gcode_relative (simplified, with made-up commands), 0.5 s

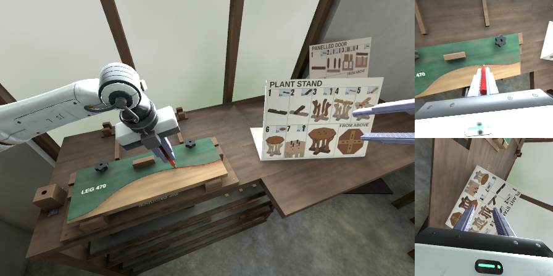R 501 -346 270, 68 27 -68, 53 47 71, 55. L 448 154 148, 20 -10 -98, 40 -90 17, 11. Base. Head 6 46. Camera 149 7 547, 69 7 -72, 10 -100 0

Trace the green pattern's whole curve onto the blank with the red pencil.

T2 G91 G1 X-7.9 Y23.0 Z0.0 A0.0 B0.0 C0.0 S0.2
